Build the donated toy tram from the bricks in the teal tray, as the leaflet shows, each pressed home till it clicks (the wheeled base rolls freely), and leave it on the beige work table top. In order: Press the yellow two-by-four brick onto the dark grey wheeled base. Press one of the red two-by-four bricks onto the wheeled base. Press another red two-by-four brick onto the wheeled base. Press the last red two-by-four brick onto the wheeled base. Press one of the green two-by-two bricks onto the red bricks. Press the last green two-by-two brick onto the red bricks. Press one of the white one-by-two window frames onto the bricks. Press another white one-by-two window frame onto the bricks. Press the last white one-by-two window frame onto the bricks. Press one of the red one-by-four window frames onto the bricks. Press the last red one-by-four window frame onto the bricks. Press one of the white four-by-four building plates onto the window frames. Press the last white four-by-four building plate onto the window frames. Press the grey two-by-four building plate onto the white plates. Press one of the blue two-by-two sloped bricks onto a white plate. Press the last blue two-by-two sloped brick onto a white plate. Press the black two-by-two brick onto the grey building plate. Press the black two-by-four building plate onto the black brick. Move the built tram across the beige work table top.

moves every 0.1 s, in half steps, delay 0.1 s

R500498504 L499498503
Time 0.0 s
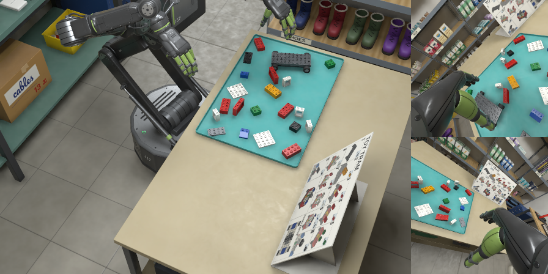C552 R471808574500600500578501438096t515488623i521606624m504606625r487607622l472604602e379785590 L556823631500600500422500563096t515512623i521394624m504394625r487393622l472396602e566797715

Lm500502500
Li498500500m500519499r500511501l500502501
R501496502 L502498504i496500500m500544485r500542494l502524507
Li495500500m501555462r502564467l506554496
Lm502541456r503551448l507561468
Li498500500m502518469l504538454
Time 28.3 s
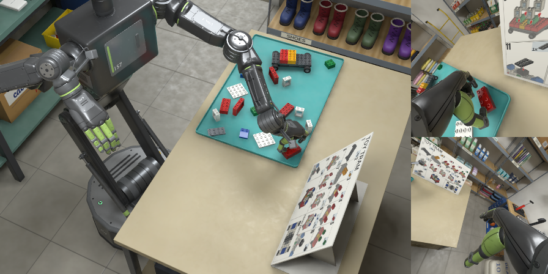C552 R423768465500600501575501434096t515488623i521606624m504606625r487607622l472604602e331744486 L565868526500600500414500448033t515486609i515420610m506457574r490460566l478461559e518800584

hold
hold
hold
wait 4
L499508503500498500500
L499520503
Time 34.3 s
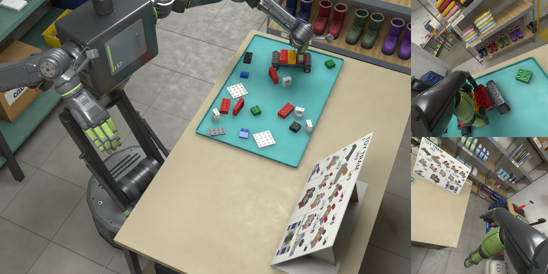C552 R423767466499600500575501434096t515488623i521606624m504606625r487607622l472604602e332744486 L586862639501600500486500401030t516483608i516422609m506456563r490458556l478458551e522791656

L497502497
L497502497t501493499i501507498r500499500
L497504499t500498499i500503499
L498506501t500500499i500501499r500501500
L498512501r500501500
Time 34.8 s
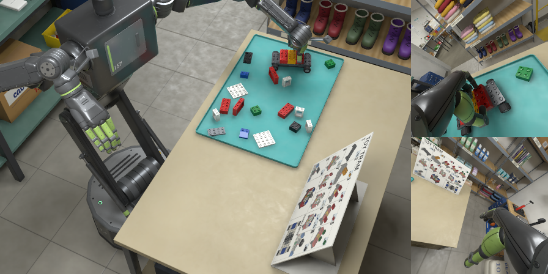C552 R423767466499600500575501434096t515488623i521606624m504606625r487607622l472604602e332744486 L585864639501600500485501401030t516483608i516422609m506456563r490457556l478458551e522790656

L498518501t500499500
L499526503
L499534503
L499530503i500502502
L499530503
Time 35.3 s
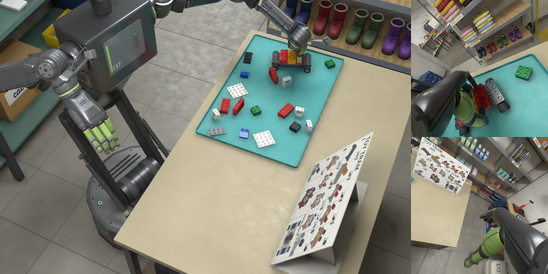C552 R422768465500600501575500434096t515488623i521606624m504606625r487607622l472604602e332744485 L585865638502600500485500401030t516483607i516421607m506456563r490458556l478458551e522791655

Lt501500502i500504502
hold
Lt501500502i500504502
Lt501500502i500504502
L497528503t501502505i500502507
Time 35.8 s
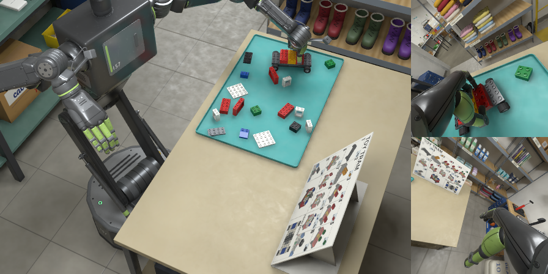C552 R422768466500600500575500434096t515488623i521606624m504606625r487607622l472604602e332744486 L585865639502600500485500401030t516483607i516421607m506456563r490458556l478458551e522791655

L499518503t500504507i499501508
L498504501t500504507i499500508
L499504498t500503506i499497507
L499506498t499504504
L497504499i500494503
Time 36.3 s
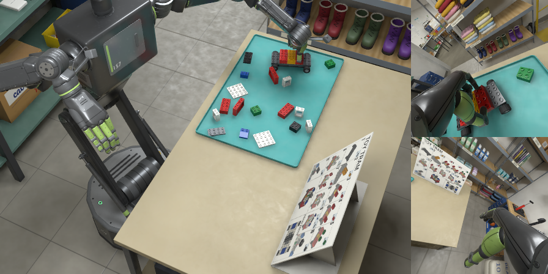C552 R422767466500600500575501434096t515488623i521606624m504606625r487607622l472604602e332744486 L585863639502600501485501401030t515485613i515425614m506456563r490458556l478458551e522791656

L497502499t499505501i500494501
L498490501t500506500i500491502m500501508r500501507l501502506
L498476496t501500499i500498500m500501510r500501509l501503508
L491474473499508498500t501492497i501506498m500500506r500501505l501502505
L480482441500516500500t501487497i501513497m500499498r500499498l500499499
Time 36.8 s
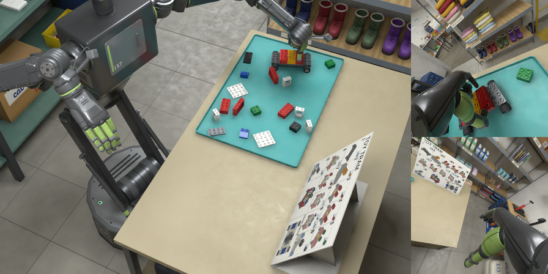C552 R423767466499600500575501434096t515488623i521606624m504606625r487607622l472604602e332744486 L585861639501600500485501401037t515489614i515417617m506457570r490459562l479460556e521790657

L472494416500522500500t500500497i500499497m500500503r500500502l500500502
L470502400500524500500t500502500i500498500m500500503r500500502l500500502
L469508398500526500500t499507498i499493496m500500504r500501504l500501503e515506463
L469508398498526501500t500502500i500499499
L467508399498526501500t500502498i500499496m500500501
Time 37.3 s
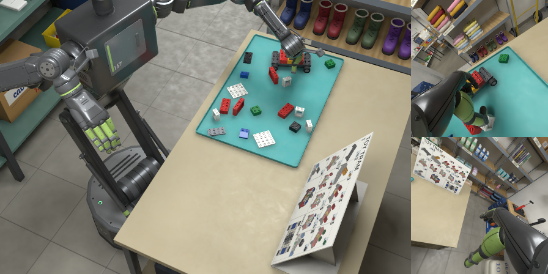C552 R423767466499600500575501434096t515488623i521606624m504606625r487607622l472604602e332744486 L578860617501600500466501406030t515484611i516422614m506456573r490460565l479461559e524791651

L467508399501526502500t500498499i500502500m500501500
L468508396501526502500t500501498i500499498m500500501
L469508398500526500500t500501499
L469510403498526501500e510512440
L472510410498524501500e508506440
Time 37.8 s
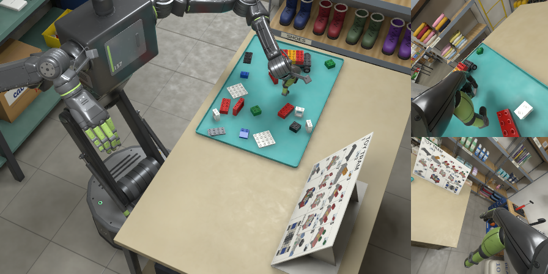C552 R423767466499600500575501434096t515488623i521606624m504606625r487607622l472604602e332744486 L570862589500600500444500417032t515486609i516420610m506457575r490460566l478461559e527795637

L479518433500516500500
L487526464500508500500
L493520488
hold
hold
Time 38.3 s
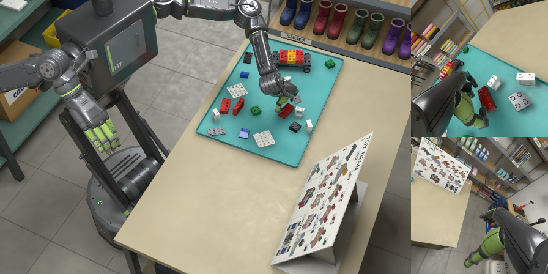C552 R423768465500600500575501434096t515488623i521606624m504606625r487607622l472604602e331744485 L565868574500600500434500425033t515486609i516420610m506456575r490460566l478461559e528798626

hold
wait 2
L501500502
hold
L499500503500502500500
hold
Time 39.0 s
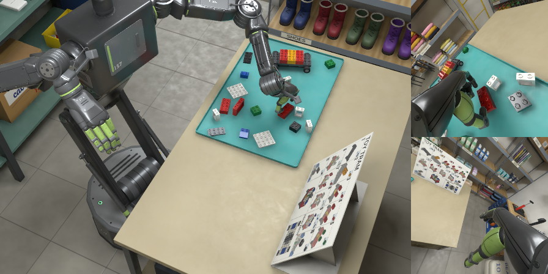C552 R423768466500600500575501434096t515488623i521606624m504606625r487607622l472604602e331744485 L565868574500600500434500425033t515486609i516420610m506456575r490460566l478461559e528798626

hold
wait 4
L501508502500498500500
L501518502
L500520500
L501516502t501496498i501505498
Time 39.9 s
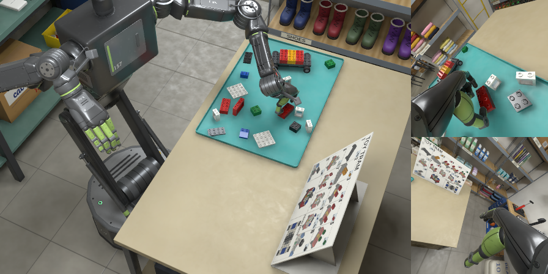C552 R423767466500600500575501434096t515488623i521606624m504606625r487607622l472604602e331744486 L565870574500600500434500425033t515486609i516420610m506456575r490460566l478461559e528799626

L499508503t500497499i500503499m500500499
L499504503t501496498i501504498
L498500501t500498500i500501500
Lt500494499i500505499m500500497r500499498l500499498
Lt500490499i501509498r500500497l501500497
L499498503m500500497l501499497
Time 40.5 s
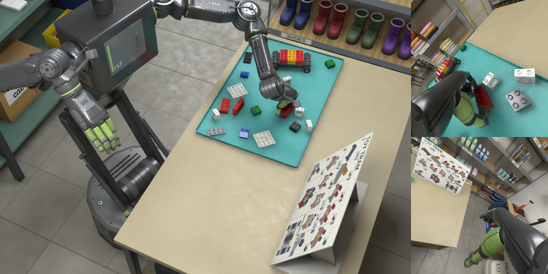C552 R423767466500600500575501434096t515488623i521606624m504606625r487607622l472604602e331744486 L565873574500600500434500425030t516484608i516422608m506456573r490460565l478461559e528800625

L499496503m500500497r500500497l501499498
L500490506500498500500m500500497r500500497l500500498
L511482526499492498500t501491498i502510497m500500497l500500498
L521474552499486498500m500500497r499500497l500500498
L532468578500480500500
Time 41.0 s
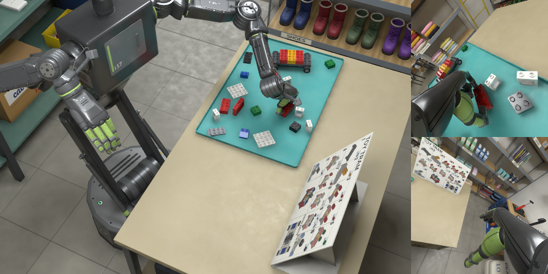C552 R423768465500600501575501434096t515488623i521606624m504606625r487607622l472604602e331744486 L566871576500600500436500423029t515483608i516422609m506456568r491460561l479460555e528799627

L541466595500476500500i501510497m500500497r500499497l500499498e499472555
L545468603500474500500
L544468601500474500500
L544466601500472500500m500499498r500499499l500499499
L544466601500472500500
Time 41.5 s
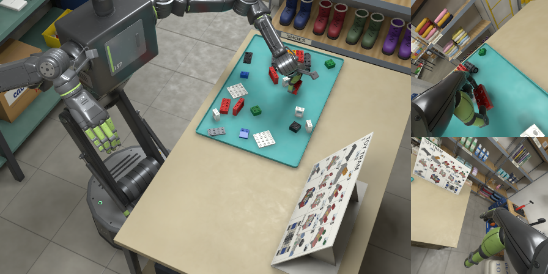C552 R423767466500600500575501434096t515488623i521606624m504606625r487607622l472604602e331744486 L577863600500600500454500411029t516483608i516422609m506456565r490459557l479459552e527794641

L543466599500474500500
L544468601500474500500r499499499l500500499
L540472596500474500500e496482517
L537478589502476499500
L528496568501482497500
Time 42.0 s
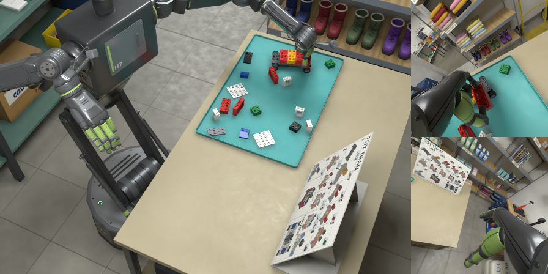C552 R423767466500600500575501434096t515488623i521606624m504606625r487607622l472604602e331744486 L589855627499600499477499403030t516483608i516422609m506455563r490458556l478458551e525790649

L518520544501488497500
L510534524502494499500
L502536510500498500500
L500524504
hold
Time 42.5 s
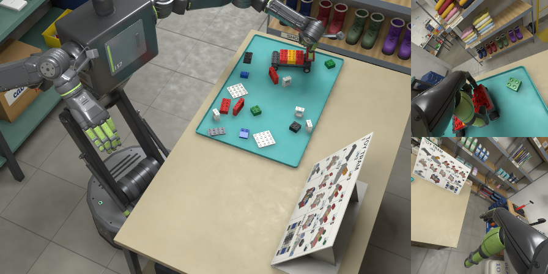C552 R423767466499600500575501434096t515488623i521606624m504606625r487607622l472604602e332744486 L595860638500600500487500401030t516483608i516422609m506455563r490458556l478458551e525792647

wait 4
L497498499
hold
hold
L496496500
hold
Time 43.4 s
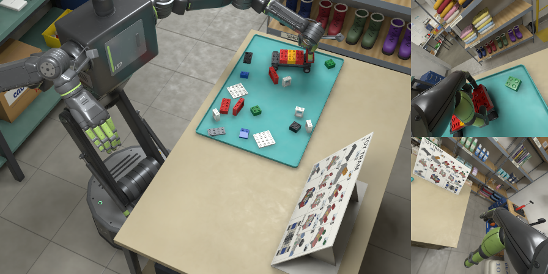C552 R423767466499600500575501434096t515488623i521606624m504606625r487607622l472604602e332744486 L595862638500600500487500401030t516483608i516422609m506455563r490458556l478458551e525792647

L498496501
hold
hold
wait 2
L492502501500502500500
L486508502499506498500
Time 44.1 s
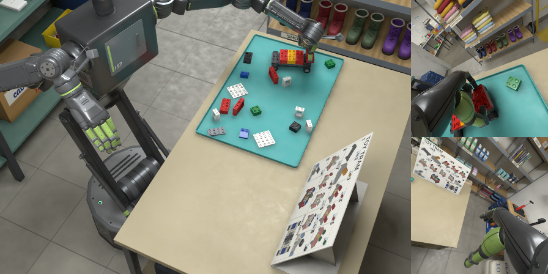C552 R423767466499600500575501434096t515488623i521606624m504606625r487607622l472604602e332744486 L595862638500600500487500401030t516483608i516422609m506455563r490458556l478458551e525792647

L486508502
L491506499
hold
L498502496
hold
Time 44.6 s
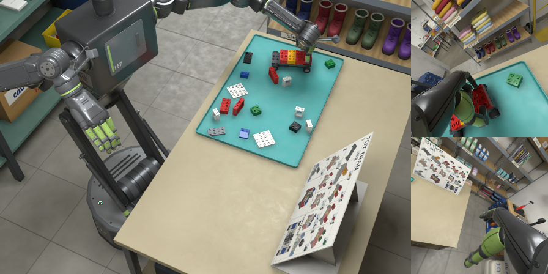C552 R423767466500600500575501434096t515488623i521606624m504606625r487607622l472604602e332744486 L593864638501600499485500401030t516483608i516422608m506455563r490458556l478458551e524792649

L497502499
hold
hold
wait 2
L497504499t500495499i501505499
L497506499t500499500i500501500
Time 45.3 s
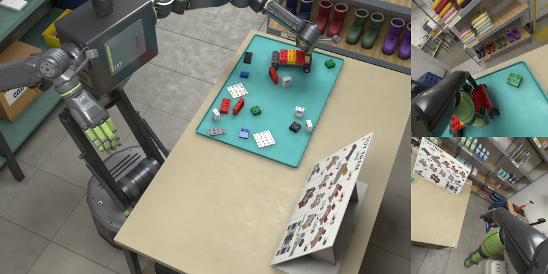C552 R423767466500600500575501434096t515488623i521606624m504606625r487607622l472604602e332744486 L593864638501600499485500401030t516483608i516422608m506455563r490458556l478458551e524793649

L497512499
L498520501i500501500
L498530501
L498538501t500500501
L500534500
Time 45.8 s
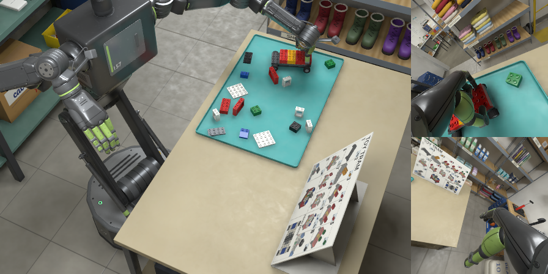C552 R422768466500600500575500434096t515488623i521606624m504606625r487607622l472604602e332744486 L593865638502600499485500401030t516483607i516421607m506455563r490458556l478458551e524793649

hold
Li500503502
hold
Lt501501502i500504502
hold
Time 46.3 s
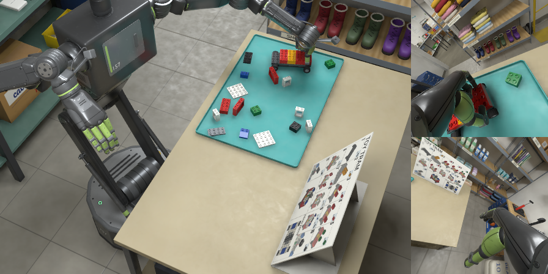C552 R422768466500600500575500434096t515488623i521606624m504606625r487607622l472604602e332744486 L593865638502600499485499401030t515483607i516420607m506455563r490458556l478458551e525794648

L498532501t500503505i499502507
L498518501t500505507i499501508
L497504499t500505508i499500509
L499504498499502503500i499497507
L501504497t499505504
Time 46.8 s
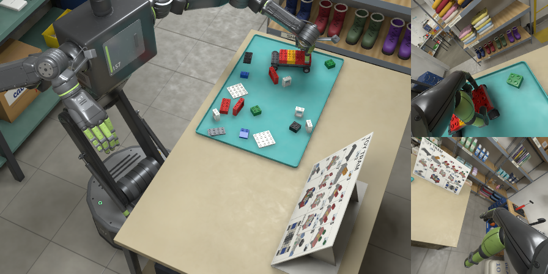C552 R422767466500600500575500434096t515488623i521606624m504606625r487607622l472604602e332744486 L592864638502600499485500401030t515484611i515424612m506455563r490458556l478458551e524793649

L498504496t500505502i500495503
L497502497i500494502
L498488501t500501499m500501511r500502510l501503509
L499474503t500495498i500501500m500501509r500502508l501502507
L499462503t501491497i501507497m500500503r500500503l501501503
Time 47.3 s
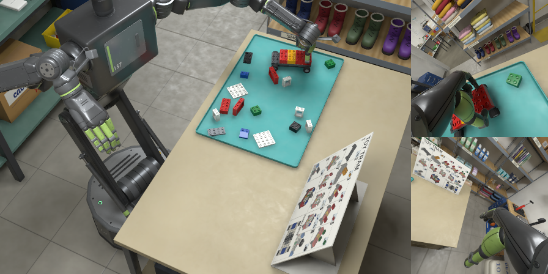C552 R423768466500600500575501434096t515488623i521606624m504606625r487607622l472604602e332744486 L593862637501600499485499401037t515489615i515419617m506456565r490459558l478459552e524792650

L498456501500500500500i501508497m500500497r500500497l501499498
L496458502501500502500t500503499i500496500m500500503r500500503l500500502
L497464499t499507500i499493499r500499503l500500502
L497478499r500499503
L498490501r500500502l500500502
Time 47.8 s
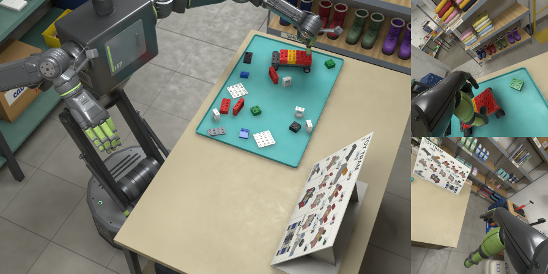C552 R423767466499600500575501434096t515488623i521606624m504606625r487607622l472604602e332744486 L593852638500600499485499401032t515486612i516420615m506457573r490459564l479461558e524789652

Lr500501501
Lr500501501
hold
B498507500
B495519499
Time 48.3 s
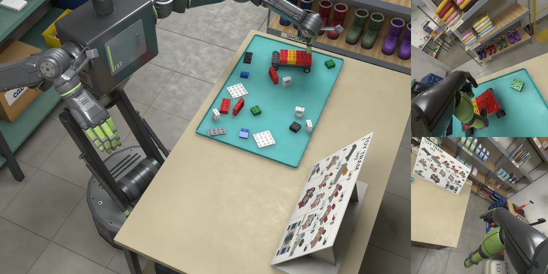C552 R423767466499600500575501434096t515488623i521606624m504606625r487607622l472604602e332744486 L593851638500600499485499401036t515489612i515418613m506456574r490460566l478461560e524789652

L500502504500500500500 B493529498
B493529498
B496518499
hold
hold
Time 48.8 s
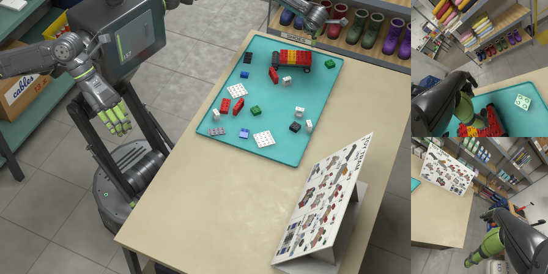C552 R430766480499600499575500434096t515488623i521606624m504606625r487607622l472604602e337744496 L600853650499600499484499401037t515489612i515418613m506456574r490460566l478461560e530789662

hold
hold
L503504512
hold
hold
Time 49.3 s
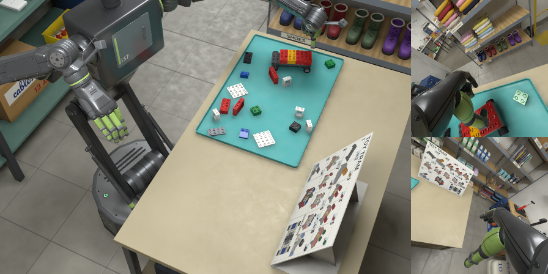C552 R427768475500600501575501434096t515488623i521606624m504606625r487607622l472604602e336744496 L598851646500600500484500401037t515489612i515418613m506456574r490460566l478461560e529789661

hold
hold
R494500496
B497500494
B491502480
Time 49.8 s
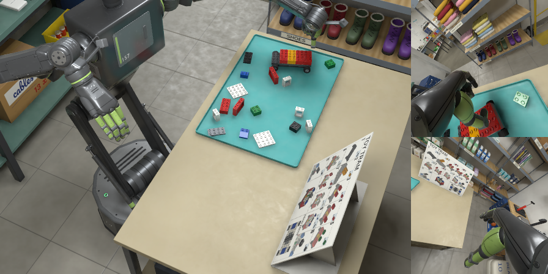C552 R428768476499600501575501434096t515488623i521606624m504606625r487607622l472604602e337744496 L598852647500600500484500401037t515489612i515418613m506456574r490460566l478461560e530789662

B483504461
L494496507 B477505447
B474505442
B475505447
B481503459
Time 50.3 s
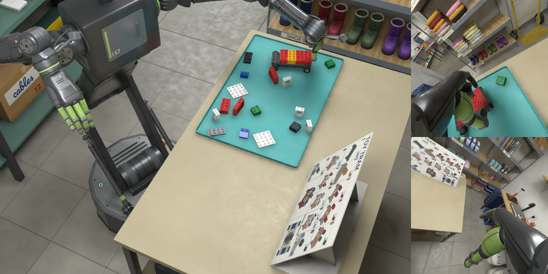C552 R401767485500600500563500422096t515488623i521606624m504606625r487607622l472604602e317745516 L598851625500600499468499405037t515489612i515418613m506456574r490460566l478461560e532789653

B490502477
hold
hold
hold
hold
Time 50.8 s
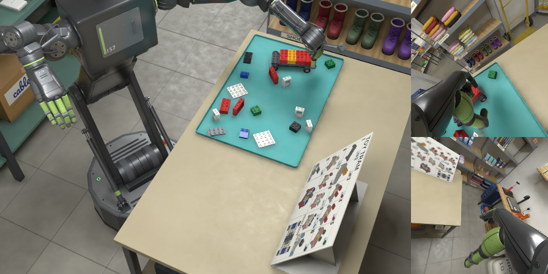C552 R393768488499600501558501419096t515488623i521606624m504606625r487607622l472604602e308744528 L597852617500600500463500407037t515489612i515418613m506456574r490460566l478461560e533789646

hold
hold
hold
hold
L497498499500502500500t500499499i500501498
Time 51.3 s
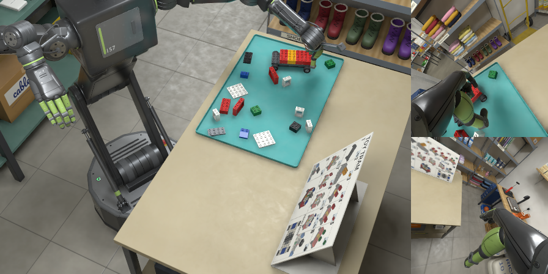C552 R393767488500600500559501419096t515488623i521606624m504606625r487607622l472604602e308744528 L597852617500600500463499407037t515489612i515418613m506456574r490460566l478461560e533789647

L485496495500512500500t500498500i500502500
L470494491500526500500t500494499i500505499m500500499r500500498l501500498
L453498487500542500500t500499500i500501500m500500501r501500500l501500500
L442504481500552500500t500496500i500504499m500500499r500500499l500500499
L438506476500558500500t501495499i501506498m500500497r500500497l500500497
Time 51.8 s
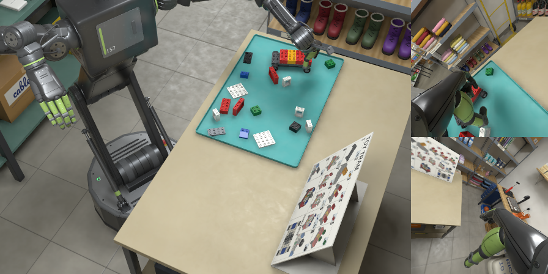C552 R393767488500600500559501419096t515488623i521606624m504606625r487607622l472604602e308744528 L590852615500600500442500419031t515485612i515421612m506456574r490460565l479461559e532787654

L440506475500558500500t501494499l501500497
L439508478498558501500m500500497r500500497
L438508476499558503500t500505498i499493500m500500503r500500502l500500502
L439508478501556502500r500500502
L438508476500558500500r500500502
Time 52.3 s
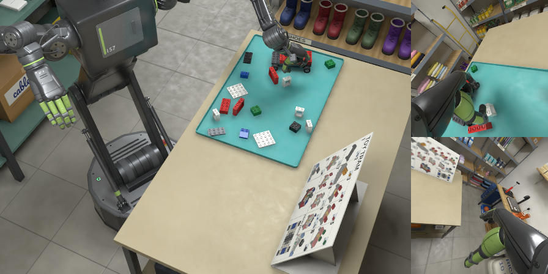C552 R393767488500600501559501419096t515488623i521606624m504606625r487607622l472604602e308744528 L574854608500600500408500460027t516482610i516424610m506456572r490460563l479461557e527784667

L439506478498558501500r500500502l500500502
L441506477498558501500t500501500
L441508477500556500500
L438508476500558500500
L438508476498558501500
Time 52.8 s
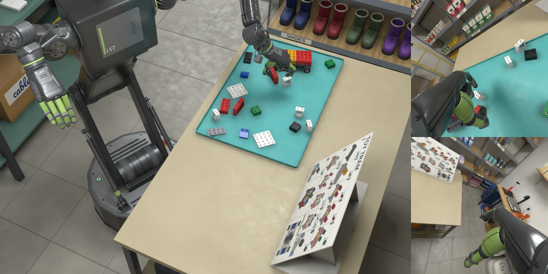C552 R393767488500600500559501419096t515488623i521606624m504606625r487607622l472604602e308744528 L557857602500600501401500513033t516486609i515420610m506456574r490460566l479461560e522781676

L441506477498558501500
L440508475501558502500
L440508475501558502500
L441508477498558501500
L441506477498558501500
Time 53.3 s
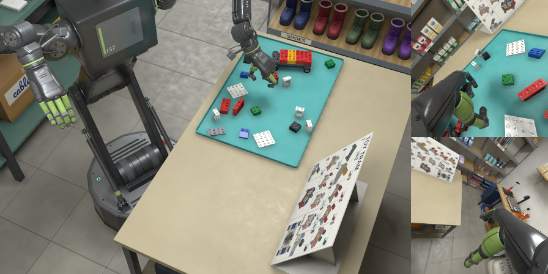C552 R393767488500600500559501419096t515488623i521606624m504606625r487607622l472604602e308744528 L541859595500600501422499563033t516486609i515420610m506456574r490460566l479461560e519778680

L439508478500556500500
L437508474500558500500
L440508475499558503500
L442506474499558503500
L441508477500558500500
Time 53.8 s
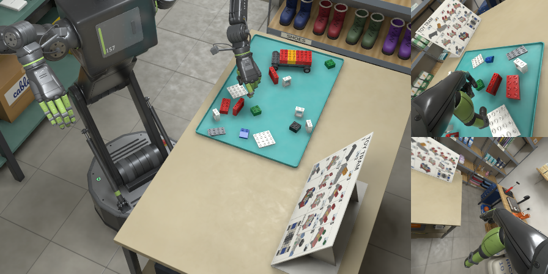C552 R393767488500600500559501419096t515488623i521606624m504606625r487607622l472604602e308744528 L525861589500600500465500594033t516486609i515420610m506456574r490460566l479461560e520778680

L441508477500558500500
L441508477498556501500
L445510477498552501500
L459520484500540500500
L477530492500524500500
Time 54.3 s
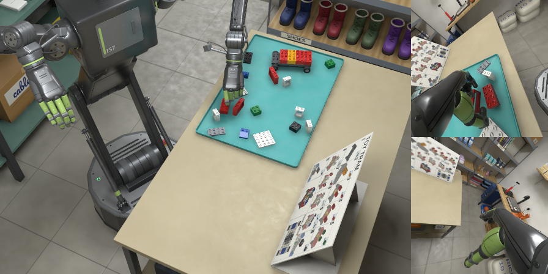C552 R393767488500600500559501419096t515488623i521606624m504606625r487607622l472604602e308744528 L510864583500600500515500599033t516486609i515420610m506456574r490460566l479461560e523783675

L490522498
hold
L498500501500500500500
hold
hold
L501498502
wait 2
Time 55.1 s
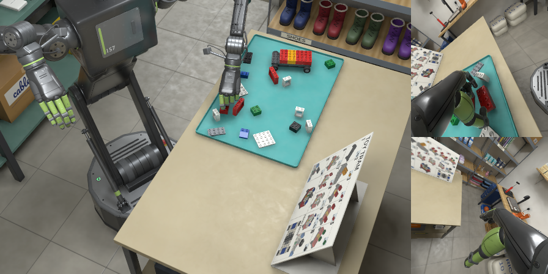C552 R393767488500600500559501419096t515488623i521606624m504606625r487607622l472604602e308744528 L508868582500600500522500598033t516486609i515420610m506456574r490460566l479461560e524786672

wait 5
L499508498
L498516496500498500500
L497518499
L498516501t500496497i501505497
L500510500t500498500i500503500l500500499
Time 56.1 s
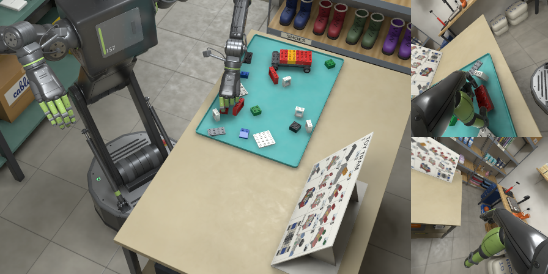C552 R393767488500600500559501419096t515488623i521606624m504606625r487607622l472604602e308744528 L508871582500600500521500598033t516486609i515420610m506456574r490460566l479461560e525787671

L500504500t500499499i501504498l501500500
Lt500498500i500502500l500500499
Lt500493499i501505499m500500497r500500497l500500498
L501500502t500490498i501508498l500500497
Lm500500497r500500497
L501496502i501509498m500500497r500500497l501499498
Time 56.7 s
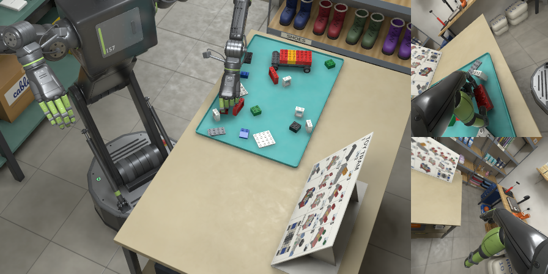C552 R392767488500600500559501419096t515488623i521606624m504606625r487607622l472604602e308744528 L507872582500600500521500598030t516484608i516423609m506456572r490460564l479461558e525788670

L501488502m500500497r500500497l501499498
L504466505t501490498m500500497r500500497l501499498
L510446513
L529444538500498500500m500500497r500499497l500500498
L549454560
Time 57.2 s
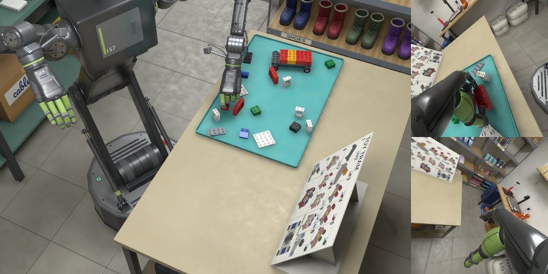C552 R393767488500600501559501419096t515488623i521606624m504606625r487607622l472604602e308744528 L509866583500600500521500598030t516484608i516422609m506456568r490460560l479460554e524784673

L563472574500496500500
L567486578m500500497r499499498l500499498
L568494582501498502500
L568494580501498502500
L568494582500496500500m500499499r500498499l500499499e467490531
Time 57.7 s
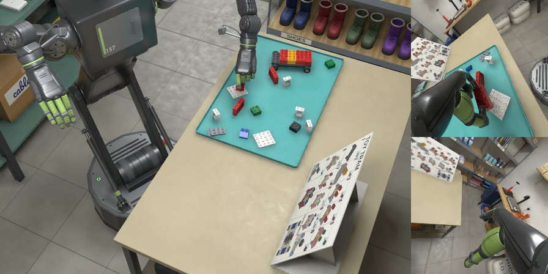C552 R393767488500600500559501419096t515488623i521606624m504606625r487607622l472604602e308744528 L525859602500600500518500598030t516484608i516422609m506456564r490459557l479459552e514771686

L566494581
L566494581500498500500
L568494580500496500500
L568494580
L565494579502498499500
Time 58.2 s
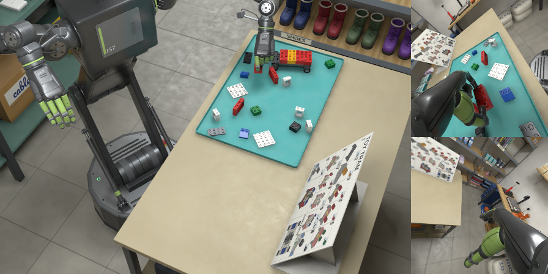C552 R393767488500600500559501419096t515488623i521606624m504606625r487607622l472604602e308744528 L544858624500600500515500599030t516484608i516422609m506455563r490457556l478458551e507770693

L564496575502498499500
L555500564500498500500
L535514542500498500500
L517524521
L507518506
